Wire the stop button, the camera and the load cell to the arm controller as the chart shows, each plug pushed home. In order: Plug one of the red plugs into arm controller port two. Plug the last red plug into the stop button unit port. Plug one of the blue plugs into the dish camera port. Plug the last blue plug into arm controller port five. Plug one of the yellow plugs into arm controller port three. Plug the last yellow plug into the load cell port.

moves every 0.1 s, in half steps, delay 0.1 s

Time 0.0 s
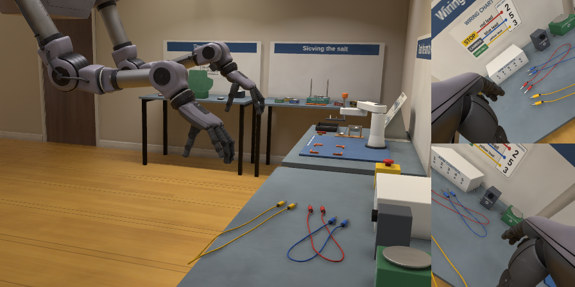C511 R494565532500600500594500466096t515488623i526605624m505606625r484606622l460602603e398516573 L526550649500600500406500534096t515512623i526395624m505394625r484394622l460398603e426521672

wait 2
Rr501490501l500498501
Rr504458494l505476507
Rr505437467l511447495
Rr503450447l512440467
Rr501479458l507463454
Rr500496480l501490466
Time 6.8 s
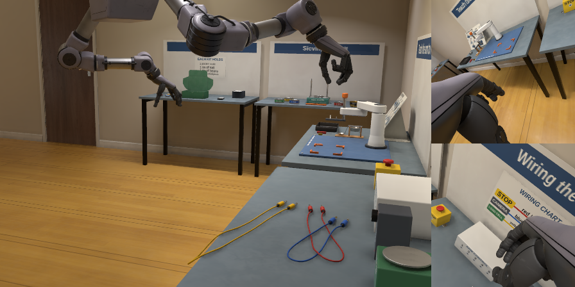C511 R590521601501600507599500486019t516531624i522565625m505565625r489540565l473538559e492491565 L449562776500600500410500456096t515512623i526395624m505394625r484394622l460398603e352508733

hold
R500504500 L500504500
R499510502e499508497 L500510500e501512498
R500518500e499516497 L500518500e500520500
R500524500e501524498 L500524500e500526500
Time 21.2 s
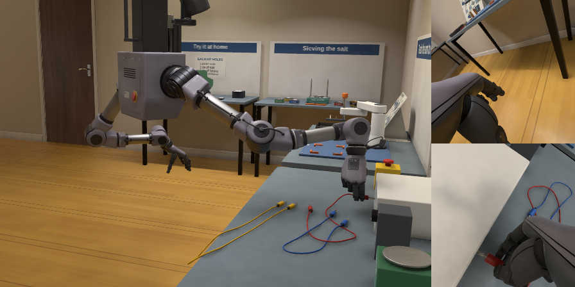C511 R623616614522591535465541416007t514536624i522560626m505557625r488543556l472539551e540571636 L459652824500600500413500450096t515512623i526395624m505394625r484394622l460398603e366599775

R514496497
R515496495
R515494495499500497500
R514494497
R518494495
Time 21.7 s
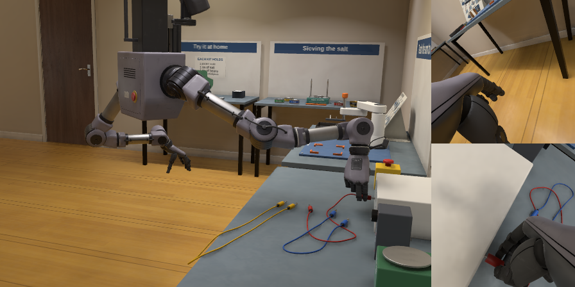C511 R625616614522591535465541416007t513536624i522560626m505557625r488543556l472539551e544569639 L458652824500600500413500450096t515512623i526395624m505394625r484394622l460398603e366599775

R520492494
R523492494
R524492492
R523492494
R520492494
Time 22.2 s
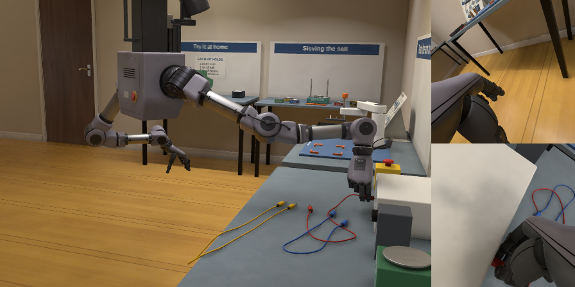C511 R628616613522591535465541416007t512536624i522560626m505557625r488543556l472539551e548564644 L458652824500600500413500450096t515512623i526395624m505394625r484394622l460398603e366599775

R518492495
R517490496
R517490496499498494500
hold
hold
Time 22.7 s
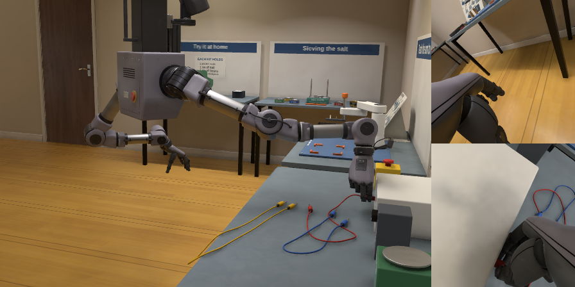C511 R628616613522591535465541416007t512536624i522559626m505557625r488543556l472539551e549563645 L458652825500600500413500450096t515512623i526395624m505394625r484394622l460398603e366599775

R509496497499500497500t504518494i499490496m500492496l500501500
R503500499500500500500t502508498i500496499m500497499
R500500500t499500500i500501500m500501500l500499500
R500500500t500499500l500499500
Ri500501500m500501500
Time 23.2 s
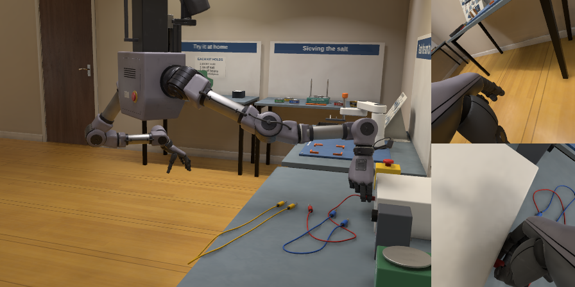C511 R628616613522591535465541415011t512534625i522561626m505558625r488543556l472539551e547565643 L459652824500600500413500450096t515512623i526395624m505394625r484394622l460398603e366599775

R500500500i500501500m500501500
Rt500498500i500502500m500503500
Rt500494500i501505500m500506500r500499502l500500502
Rt502493500m500508500r500498506l500499504
Rt502495500i500503499m500505500r500497507l500499505
Rt502498500m500502500r500498506l500499505
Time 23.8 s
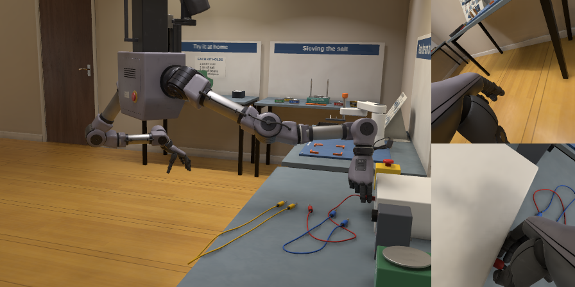C511 R628616613522591535465541416023t513528625i522566626m505566625r488541560l473538554e547565643 L459652824500600500413500450096t515512623i526395624m505394625r484394622l460398603e366599775

R494492498t501500500r500499504l500499504
R483478496r500500503l500500503
R479472496498492499500l500500502
R481474500497480498500
R488480504498480499500
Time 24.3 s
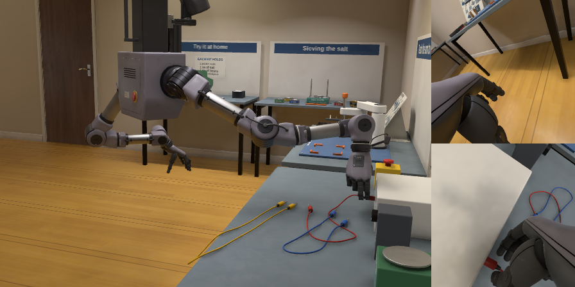C511 R625612612521591535469540414024t514527625i522566625m505567625r489540566l473538559e541569634 L459652824500600500413500450096t515512623i526395624m505394625r484394622l460398603e366599775

R493490503500490500500
hold
hold
R501500498
hold
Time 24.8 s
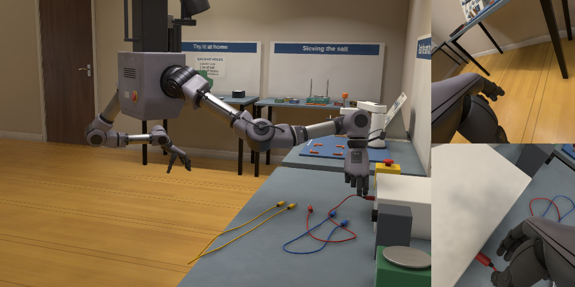C511 R623610613519591536476540411024t514527625i522566625m505567625r489540566l473538559e540570632 L459652824500600500413500450096t515512623i526395624m505394625r484394622l460398603e366599775

hold
B501502497
B507509488
B515518476
B522528464
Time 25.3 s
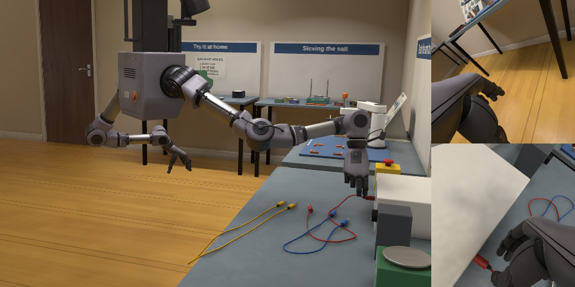C511 R621610610520592535473539412024t514527625i522566625m505567625r489540566l473538559e537570633 L462653826500600500412500452096t515512623i526395624m505394625r484394622l460398603e369599782

B529536454
B534542445
B539546438
B541549435
B542550434
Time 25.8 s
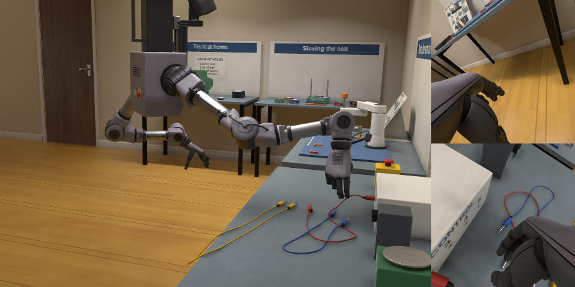C511 R603610604526591531457540419024t514527625i522566625m505567625r489540566l473538559e524570643 L489652847500600500405500470096t515512623i526395624m505394625r484394622l460398603e390599823

B541548435
B537543442
B532538449
B526532457
B519523469
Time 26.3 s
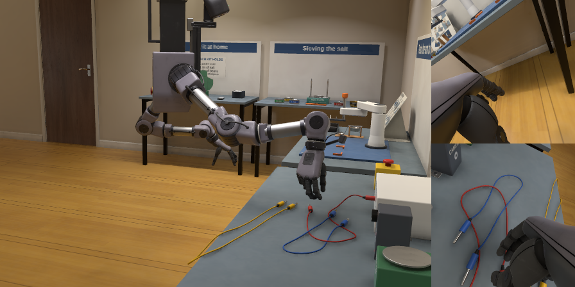C511 R582610601533591524440540431024t514527625i522566625m505567625r489540566l473538559e514570655 L524652863500600500400500492096t515512623i526395624m505394625r484394622l460398603e421599860

B512515480
hold
hold
hold
hold
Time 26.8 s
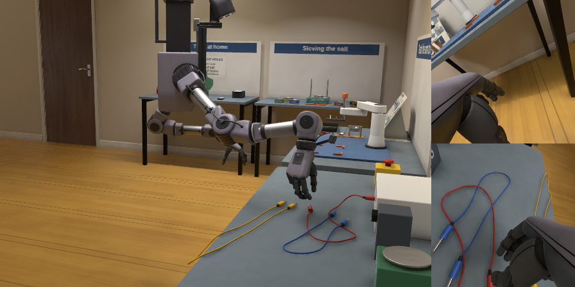C511 R577610600533591523437540433024t514527625i522566625m505567625r489540566l473538559e513570657 L532652864500600500400500497096t515512623i526395624m505394625r484394622l460398603e426599865

hold
hold
hold
R500500500500496500500
R503500499501478498500
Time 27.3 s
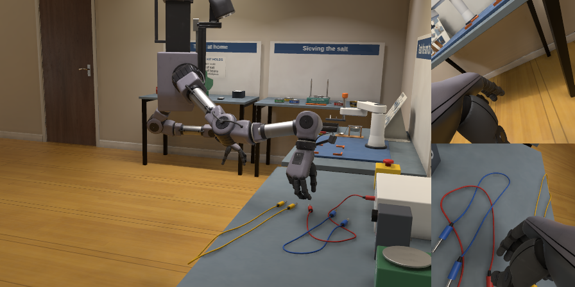C511 R577610600533591523437540433024t514527625i522566625m505567625r489540566l473538559e512570657 L532652865500600500400500497096t515512623i526395624m505394625r484394622l460398603e426599865

R503500499503458495500
R503500499503446495500
R504498500502446494500
R506498502500446493500
R506500502498446492500
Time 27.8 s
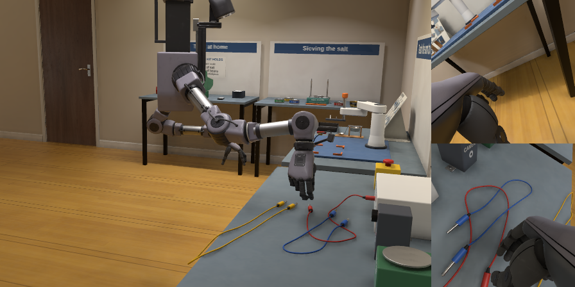C511 R578610601524590537471543414024t514527625i522566625m505567625r489540566l473538559e505569653 L532652865500600500400500497096t515512623i526395624m505394625r484394622l460398603e427599865

R504500500495448492500
R504498500495448492500
R504500500497448491500
R506500502495448490500
R503500502492448490500
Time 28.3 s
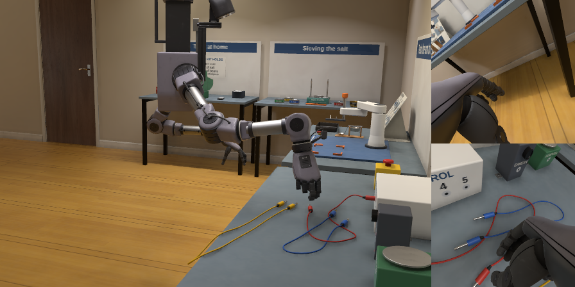C511 R579610602511590542520540410024t514527625i522566625m505567625r489540566l473538559e498566649 L532652865500600500400500497096t515512623i526395624m505394625r484394622l460398603e427599865

R503500502490448489500
R503502502489448488500
R503502502489448488500
R502500501486450489500
R502500501484450487500
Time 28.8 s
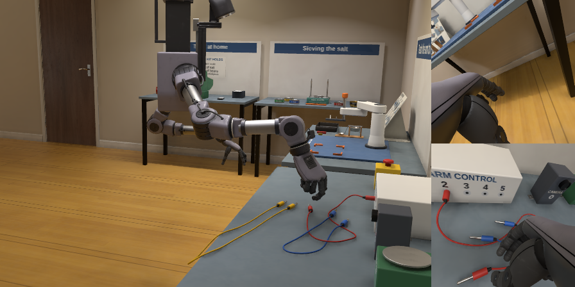C511 R579610602500593536564527428024t514527625i522566625m505567625r489540566l473538559e491562645 L532652865500600500400500497096t515512623i526395624m505394625r484394622l460398603e427599865

R501502503484450487500
R501502503484450487500
R501502503482452488500
R501502503480454487500
R498502503479454489500
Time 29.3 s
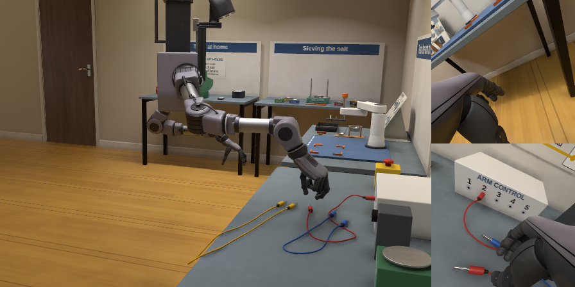C511 R579611602498598519592509463024t514527625i522566625m505567625r489540566l473538559e486556642 L532652865500600500400500497096t515512623i526395624m505394625r484394622l460398603e427599865

R498500503480458490500
R499500502488476492500
hold
hold
hold
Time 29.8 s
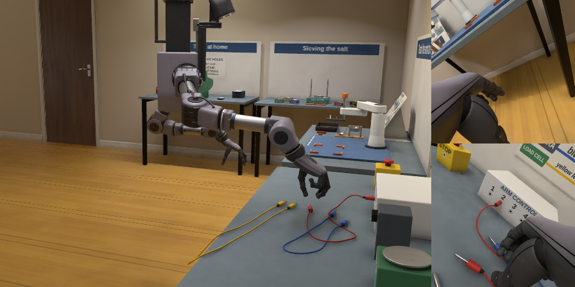C511 R579611602501600507599500486024t514527625i522566625m505567625r489540566l473538559e484552640 L532652865500600500400500497096t515512623i526395624m505394625r484394622l460398603e427599865

R503518514502500501500
R505538525502498501500
R506550528
R504552519
R502544508
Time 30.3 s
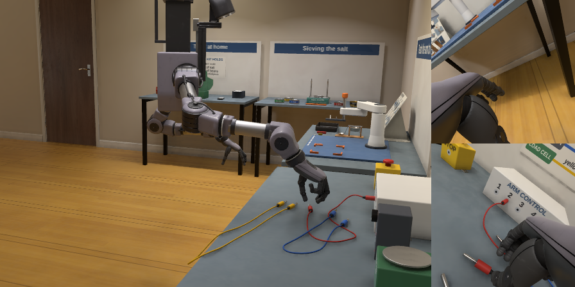C511 R580619607501600508599500487024t514527625i522566625m505567625r489540566l473538559e484561643 L532652865500600500400500497096t515512623i526395624m505394625r484394622l460398603e427599865

R502536501t501502500i500499500m500498500
R500524500t501506500i500496500m500495500
R500512500502500501500i500496500m500495500
Rt500505500i500495500m500495500
R497504501500500500500t500505500i500495500m500495500
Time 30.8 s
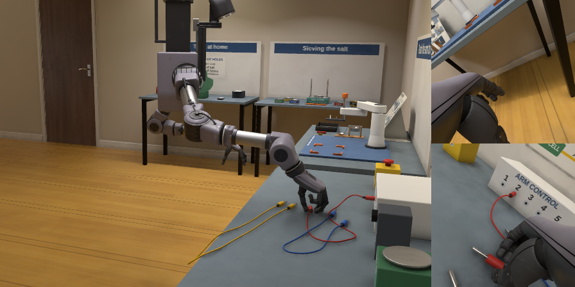C511 R581626607501600508599500487015t515532625i522563625m505562625r489540566l473538559e486565646 L532652865500600500400500497096t515512623i526395624m505394625r484394622l460398603e427599865

Rt500505500i500495500m500495500
Rt500499500i500500499m500496500
Rt500504499i500497499m500499500
R497504501t501513496i499494498m500497498r500500498l500500498
Rt502521493i499491498m500494497r500500497
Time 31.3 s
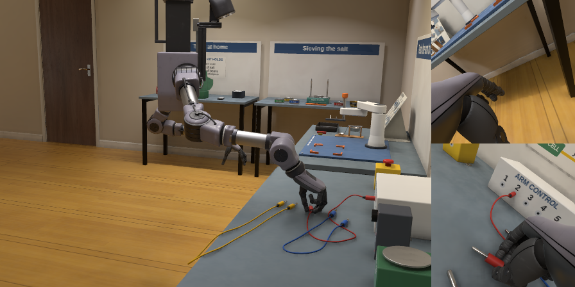C511 R581626607501600508599500487011t515534625i522560625m505558625r489540566l473538559e486565645 L532652865500600500400500497096t515512623i526395624m505394625r484394622l460398603e427599865

Rt502522492i499489497m500492496l500500497
Rt502520492i499488496r500500497
Rm500491496r500500497l500500498
R497500501502502501500l500500498
R497484501506514509500r500500497l500500498
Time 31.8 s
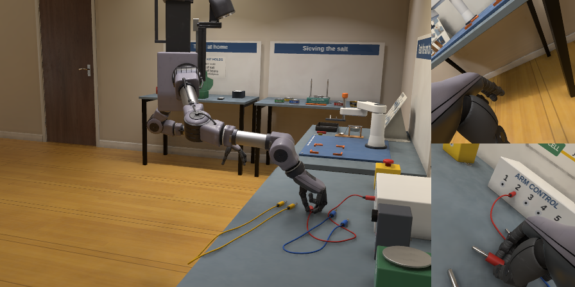C511 R580626607501600508599500486008t515536624i522560626m505558625r489540561l473538556e486565645 L532652865500600500400500497096t515512623i526395624m505394625r484394622l460398603e427599865

R496466500512526515500
R496462500514534516500r500501497l500501498
R494472498514538516500
R494480501512540515500
R493484503510540514500r500501499l500501498
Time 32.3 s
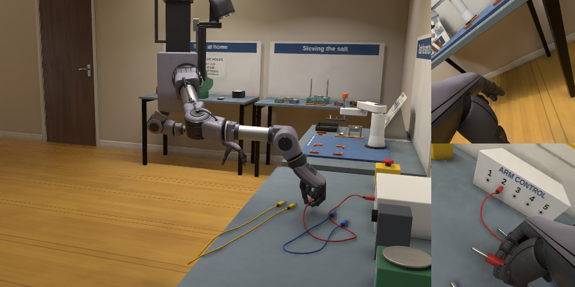C511 R579618608492598520591515460008t515536624i522560626m505558625r488541557l473539553e487563645 L532652865500600500400500497096t515512623i526395624m505394625r484394622l460398603e427599865

R491484503510542514500
R490484501509544513500
R488484500506546513500r500501499l500501499
R486486503506548513500
R486488503504548512500
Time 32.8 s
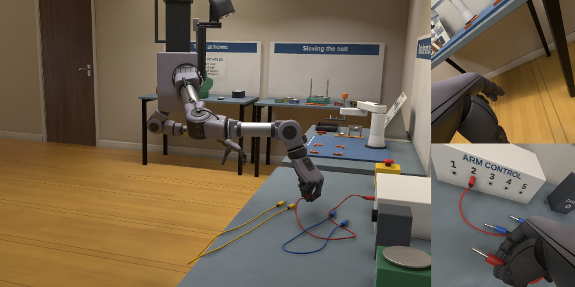C511 R576614609492595531564529429008t515536624i522560626m505558625r488542556l472540551e488563645 L532652865500600500400500497096t515512623i526395624m505394625r484394622l460398603e427599865

R486488503504548512500
R485488505502550511500
R485488505499550509500
R483488504497550508500
R483490504497548508500
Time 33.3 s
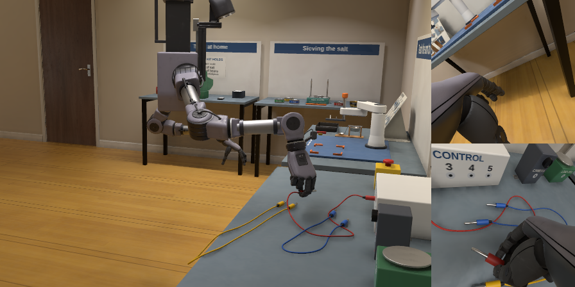C511 R572611610499594535522534409008t515536624i522560626m505558625r488543555l472540550e489564645 L532652865500600500400500497096t515512623i526395624m505394625r484394622l460398603e427599865

R491494503500530504500
R496498502
hold
hold
B500500501
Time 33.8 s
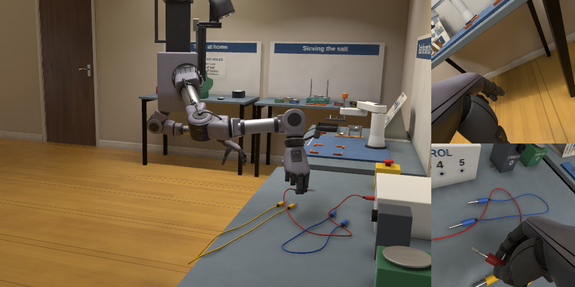C511 R570610610503594534504534406008t515536624i522560626m505558625r488543555l472540550e490565646 L532652865500600500400500497096t515512623i526395624m505394625r484394622l460398603e427599865

B500500508
B500500521
B500500535
B500501548
B500501558
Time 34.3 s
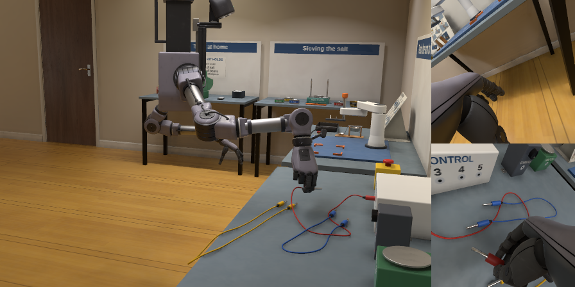C511 R583610619500594535512534407008t515536624i522560626m505558625r488543555l472540550e502565649 L525652870500600500401500489096t515512623i526395624m505394625r484394622l460398603e418599862

B500501567
B500501571
B500501573
B500501569
B499501564
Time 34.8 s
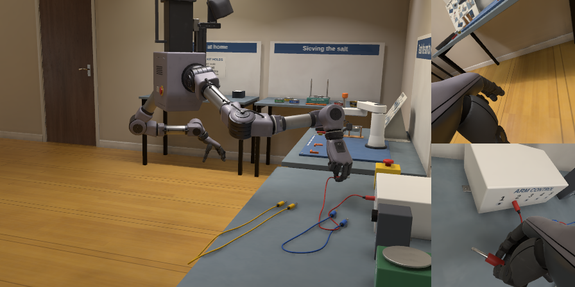C511 R620610657491594533535534413008t515536624i522560626m505558625r488543555l472540550e535565666 L499652884500600500407500464096t515512623i526395624m505394625r484394622l460398603e398599848

B499501556
B500501547
B500500534
B500500518
hold
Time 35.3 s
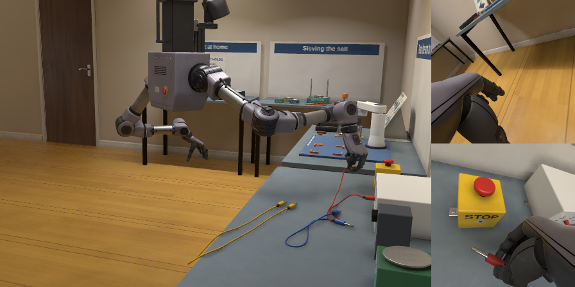C511 R638610687485594531550534420008t515536624i522560626m505558625r488543555l472540550e551565678 L480652890500600500414500448096t515512623i526395624m505394625r484394622l460398603e387599838

hold
hold
hold
hold
hold
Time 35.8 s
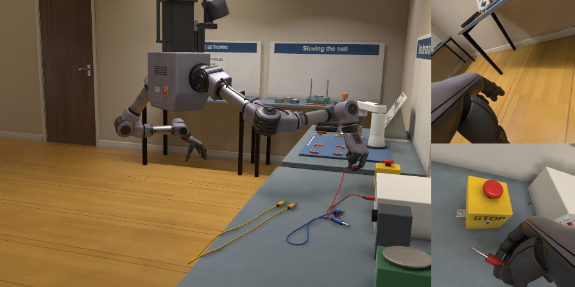C511 R639610687485594531550534421008t515536624i522560626m505558625r488543555l472540550e551565678 L480652890500600500415500448096t515512623i526395624m505394625r484394622l460398603e388599838

R490494501498514499500
R479490499496530500500
R478490498494538498500
R481492500494544498500
R489496498494546498500
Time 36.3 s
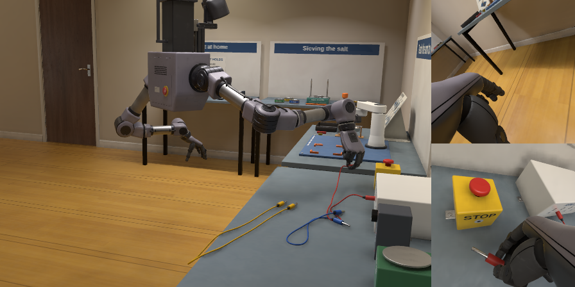C511 R635608687494595530531531410008t515536624i522560626m505558625r488543555l472540550e549562675 L480652889500600500415500448096t515512623i526395624m505394625r484394622l460398603e388599838

R499500497493548496500
R504504498493548496500
R504506498495546497500
R503504499497528498500
hold
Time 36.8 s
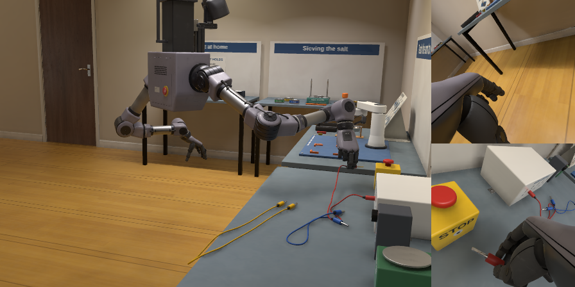C511 R636608686509596525492526404008t515536624i522560626m505558625r488543555l472540550e553572685 L480652890500600500415500448096t515512623i526395624m505394625r484394622l460398603e388599838

R500500500
hold
R502502501500502500500
R508512503503512499500
R514524504506522499500
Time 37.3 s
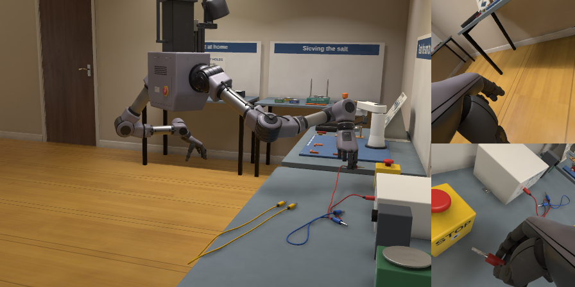C511 R636609686510596524489525404008t515536624i522560626m505558625r488543555l472540550e554573688 L480652889500600500415500448096t515512623i526395624m505394625r484394622l460398603e388599838

R519530503508526498500
R524528504508526498500
R527522503508526498500
R528518501507526497500
R524510499504516498500
